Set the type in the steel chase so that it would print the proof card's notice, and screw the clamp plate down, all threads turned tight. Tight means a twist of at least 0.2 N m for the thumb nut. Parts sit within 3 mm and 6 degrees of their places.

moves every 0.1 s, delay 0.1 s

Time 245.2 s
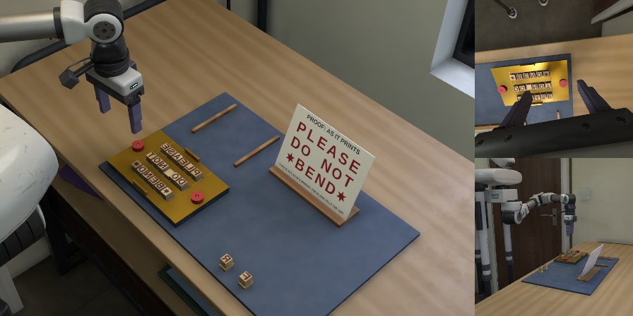C546 R445720491500600501425499566079e357665467

hold
hold
hold
hold
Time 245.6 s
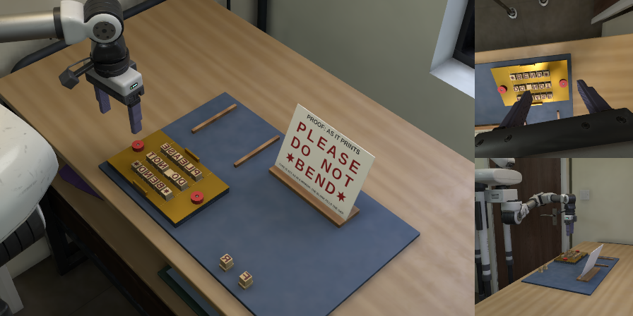C546 R445721491500600501425499566079e357665467

hold
hold
hold
hold
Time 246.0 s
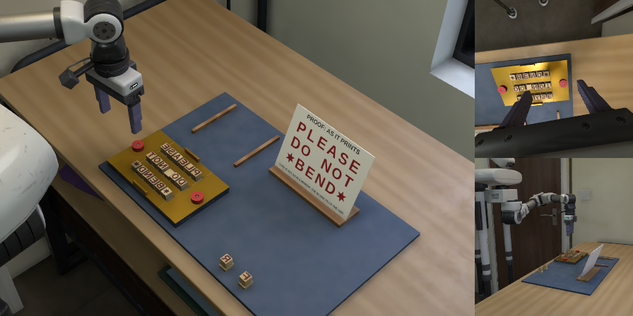C546 R445721491500600501425499566079e357665467

done
